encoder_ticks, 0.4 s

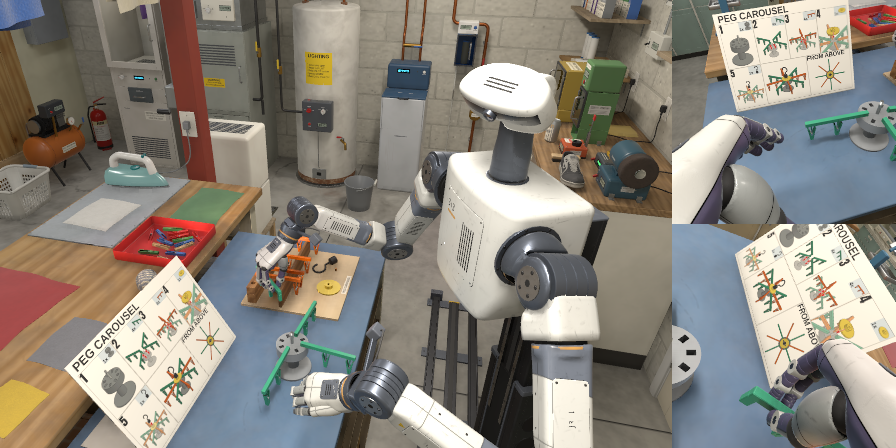R joints 6 29 5 115 40 -84 -11, 498 -311 185, 0 -1 -100, 93 36 -1, 5, tips 15 36 125, 24 57 125, 6 57 126, -10 43 56, -22 41 51. L joints 10 41 -19 127 58 -69 30, 428 122 228, -18 -47 -87, -93 36 1, 96, tips 15 12 123, 21 -106 124, 4 -106 125, -13 -107 122, -28 -104 102. Torso joints 877. Base. Camera 559 777 1016, -18 -84 -51, -98 21 1
2120,2377,2108,3352,2501,1091,1921,5,15,36,125,24,57,125,6,57,126,-10,43,56,-22,41,51,2160,2517,1830,3489,2710,1264,2387,96,15,12,123,21,-106,124,4,-106,125,-13,-107,122,-28,-104,102,877,0,0,2048

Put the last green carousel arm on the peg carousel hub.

2241,2360,1960,3237,2663,1072,1657,0,17,50,120,23,50,124,6,50,123,-11,43,56,-21,41,52,2160,2517,1830,3488,2710,1264,2387,96,15,12,123,21,-106,124,4,-106,125,-13,-107,122,-28,-104,102,877,0,0,2048
